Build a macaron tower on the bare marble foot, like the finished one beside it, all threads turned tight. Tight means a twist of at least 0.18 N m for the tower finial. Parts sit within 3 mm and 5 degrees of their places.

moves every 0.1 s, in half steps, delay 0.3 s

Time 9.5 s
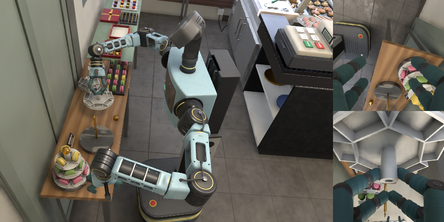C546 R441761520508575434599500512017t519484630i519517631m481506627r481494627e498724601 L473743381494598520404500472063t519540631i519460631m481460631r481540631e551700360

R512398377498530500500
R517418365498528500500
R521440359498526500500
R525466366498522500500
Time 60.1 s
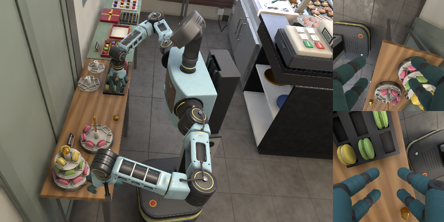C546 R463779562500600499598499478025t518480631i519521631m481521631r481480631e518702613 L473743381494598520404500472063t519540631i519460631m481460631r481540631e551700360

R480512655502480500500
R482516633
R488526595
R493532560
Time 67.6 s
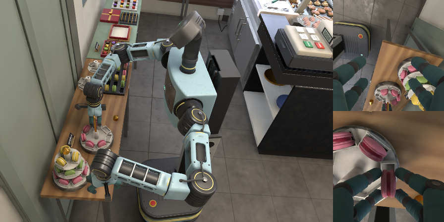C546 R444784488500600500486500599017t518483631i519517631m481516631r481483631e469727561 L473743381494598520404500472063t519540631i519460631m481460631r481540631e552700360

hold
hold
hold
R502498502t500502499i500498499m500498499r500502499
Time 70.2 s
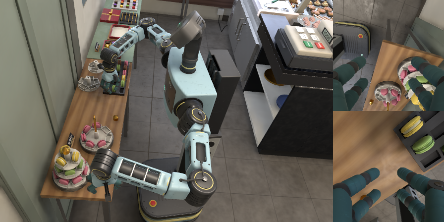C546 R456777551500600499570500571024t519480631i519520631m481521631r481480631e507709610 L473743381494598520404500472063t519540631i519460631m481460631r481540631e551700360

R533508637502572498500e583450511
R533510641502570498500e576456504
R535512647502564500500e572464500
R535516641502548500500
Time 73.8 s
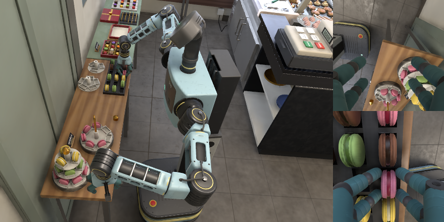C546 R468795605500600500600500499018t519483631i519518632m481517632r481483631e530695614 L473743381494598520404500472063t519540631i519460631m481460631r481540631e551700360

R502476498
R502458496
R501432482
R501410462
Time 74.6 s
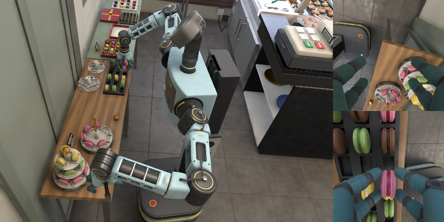C546 R468781600500600500600500499017t519484631i519517631m481516631r481483631e535691613 L473743381494598520404500472063t519540631i519460631m481460631r481540631e551700360

R503466338500504500500
R505482334
R507494330498504500500
R509500330
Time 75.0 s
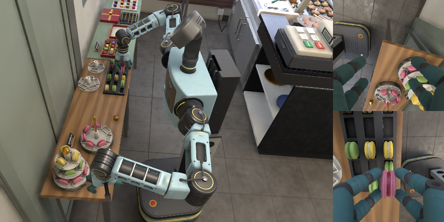C546 R468770577500600501600500498017t519484631i519517631m481516631r481483631e531693613 L473743381494598520404500472063t519540631i519460631m481460631r481540631e551700360

R509504330
R509506330498502500500
R511510330498504500500e350594420
R511510330
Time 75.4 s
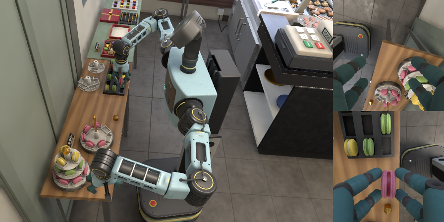C546 R469770550500600501600500496017t519484631i519517631m481516631r481483631e512705611 L473743381494598520404500472063t519540631i519460631m481460631r481540631e551700360

R511512332498504500500
R509512332
R505516332498504500500
R501518332
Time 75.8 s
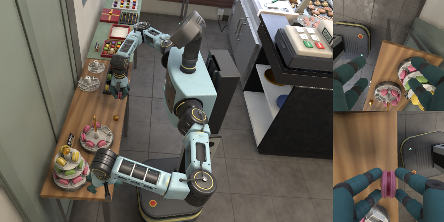C546 R470772522500600501600500494017t519484631i519517631m481516631r481483631e488720596 L473743381494598520404500472063t519540631i519460631m481460631r481540631e551700360

R495520333
R491522337498502502500
R483524354
R474524378
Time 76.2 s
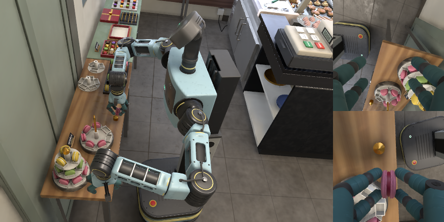C546 R470774495501600501600499492017t519484631i519517631m481516631r481483631e473729570 L473743381494598520404500472063t519540631i519460631m481460631r481540631e551700360

R464524419
R459522455
R467516481
hold
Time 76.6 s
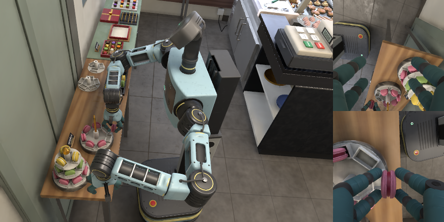C546 R466778473501600501600500492017t519484631i519517631m481516631r481483631e469731549 L473743381494598520404500472063t519540631i519460631m481460631r481540631e551700360

hold
hold
hold
hold
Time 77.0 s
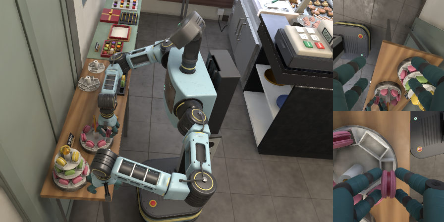C546 R462780471500600500600500492017t519484631i519517631m481516631r481483631e469731547 L473743381494598520404500472063t519540631i519460631m481460631r481540631e551700360

hold
R502498504
R502498506
hold
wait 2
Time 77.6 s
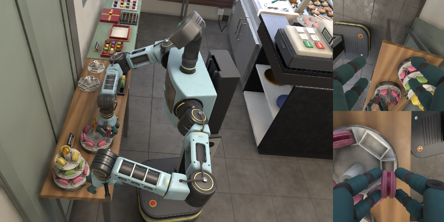C546 R462780471500600500600500492017t519484631i519517631m481516631r481483631e469731547 L473743381494598520404500472063t519540631i519460631m481460631r481540631e551700360

hold
R502512504
R500524504
R500534504
R500534504
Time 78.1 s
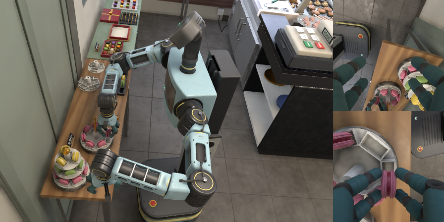C546 R462780471500600500600500492017t519484631i519517631m481516631r481483631e469732547 L473743381494598520404500472063t519540631i519460631m481460631r481540631e551700360

R502528504
R502520504
R502512502
hold
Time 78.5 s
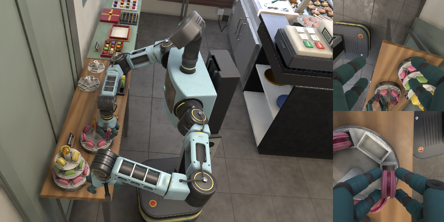C546 R462786472500600500600500492017t519484631i519517631m481516631r481483631e470733548 L473743381494598520404500472063t519540631i519460631m481460631r481540631e551700360

hold
hold
hold
Rt500501499i500498499m500498499r500502499
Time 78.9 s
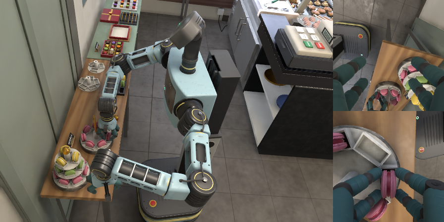C546 R462788472500600500600500492017t519484631i519517631m481516631r481483631e470734548 L473743381494598520404500472063t519540631i519460631m481460631r481540631e551700360

R502498502t500499500i500499500m500499500r500499500
R502496502t500498500i500502500m500502500r500498500
R502492502t500497500i500503500m500503500r500497500
R504474502i500503500m500503500
R508456503t500498500r500499500
R518446501
R530448506
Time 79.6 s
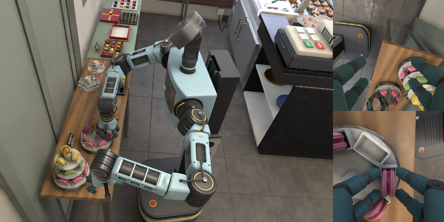C546 R462787472500600500600500492022t519481631i519519631m481519631r481480631e470734548 L473743381494598520404500472063t519540631i519460631m481460631r481540631e551700360

R534460525
R534472555
R529482597
R524488632
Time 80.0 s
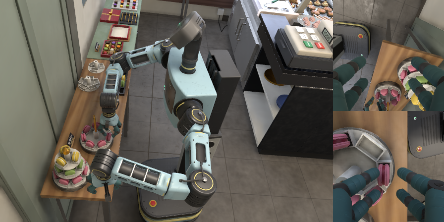C546 R466779472500600500600500492024t519480631i519520631m481520631r481480631e469731549 L473743381494598520404500472063t519540631i519460631m481460631r481540631e551700360

R520492658
R517496672500498498500
R512498676
R510500677502496498500
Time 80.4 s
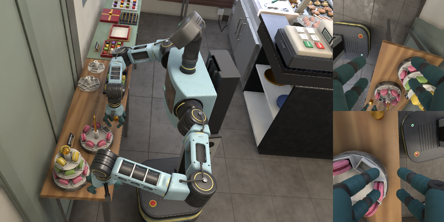C546 R469776490499600499600500492024t519480631i519520631m481520631r481480631e472730567 L473743381494598520404500472063t519540631i519460631m481460631r481540631e551700360

R504502677
R502504679
R500506679502498500500
R500506679502496500500
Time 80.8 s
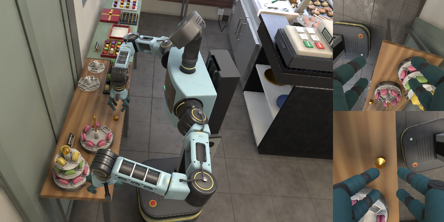C546 R471776518500600499600500493024t519480631i519520631m481520631r481480631e487723594 L473743381494598520404500472063t519540631i519460631m481460631r481540631e551700360

R498506676
R498506676
R496506676502498500500
R498506676e606428508
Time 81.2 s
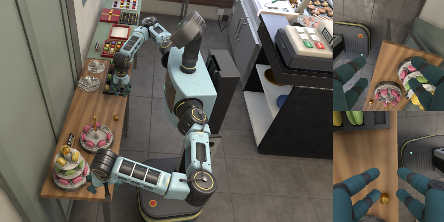C546 R470777547500600499600500495024t519480631i519520631m481520631r481480631e510707611 L473743381494598520404500472063t519540631i519460631m481460631r481540631e551700360

R498504676502496500500e592444501
R498504674
R498506674
R498508674502498500500
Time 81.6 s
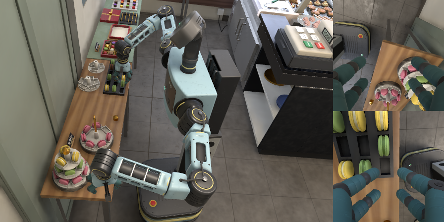C546 R469778575500600499600500496024t519480631i519520631m481520631r481480631e529694614 L473743381494598520404500472063t519540631i519460631m481460631r481540631e551700360

R498510674502498500500
R498510672
R500514658502498500500e494516504
R499518636
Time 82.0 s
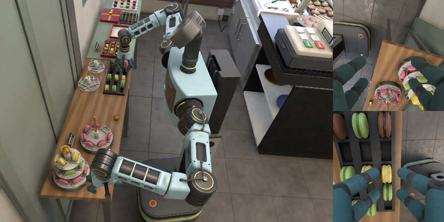C546 R469780603500600499600499497024t519480631i519520631m481520631r481480631e536690613 L473743381494598520404500472063t519540631i519460631m481460631r481540631e551700360

R500528596
R499532558
R500528526
hold
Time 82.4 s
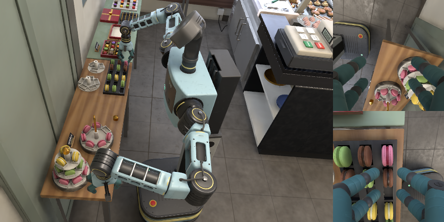C546 R468782627500600499600499498024t519480631i519520631m481520631r481480631e535692613 L473743381494598520404500472063t519540631i519460631m481460631r481540631e551700360

hold
hold
hold
hold
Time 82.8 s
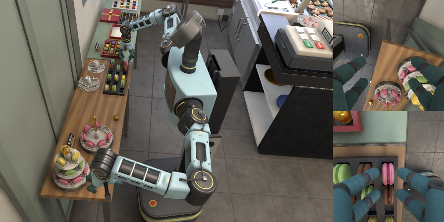C546 R468786630501600500600499498024t519480631i519520631m481520631r481480631e533693614 L473743381494598520404500472063t519540631i519460631m481460631r481540631e551700360

hold
R500498496
hold
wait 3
R502520498500498502500
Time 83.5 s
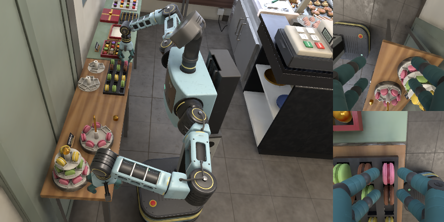C546 R468786630501600500600499498024t519480631i519520631m481520631r481480631e533693614 L473743381494598520404500472063t519540631i519460631m481460631r481540631e551700360

R502540500
R502552500
R502548500
R502532500
hold
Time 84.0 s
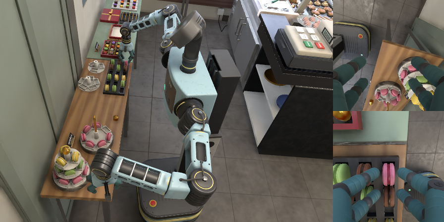C546 R468790630500600500600500499024t519480631i519520631m481520631r481480631e531695614 L473743381494598520404500472063t519540631i519460631m481460631r481540631e551700360

hold
hold
hold
Rt500505500i500495500m500494500r500504500
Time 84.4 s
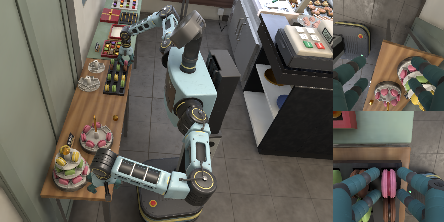C546 R468795630500600500600500499024t519480631i519520631m481520631r481480631e529696614 L473743381494598520404500472063t519540631i519460631m481460631r481540631e551700360

R502498498
R502496498t500505500i500495500r500504500
R502494498t500501500i500499500m500498499r500500501
R502492500t500503499i500495498m500495498r500504499
R502488500
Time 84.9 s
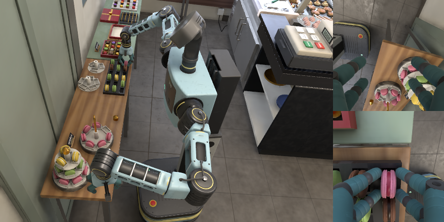C546 R468795630500600500600500499018t519483631i519518632m481517632r481482631e529696614 L473743381494598520404500472063t519540631i519460631m481460631r481540631e551700360

R502474498
R500456494
R500434478500498500500
R499416456
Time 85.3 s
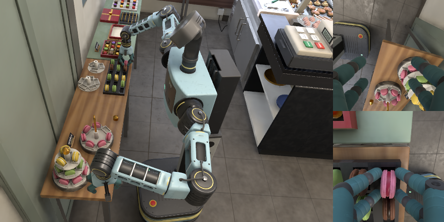C546 R468793630500600500600500499017t519484631i519517631m481516631r481482631e530695614 L473743381494598520404500472063t519540631i519460631m481460631r481540631e551700360

R498408418500492500500
R497412385500488500500e537476493
R495426357498480500500e522488496
R494442341498474500500e506498498
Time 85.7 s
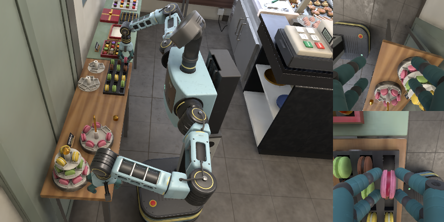C546 R468781624500600500600500500017t519484631i519517631m481516631r481482631e535691613 L473743381494598520404500472063t519540631i519460631m481460631r481540631e551700360

R493460333498470498500e482506503
R496476327498468498500e461516505
R496488325498466498500e441532507
R496496325498464500500e423546506
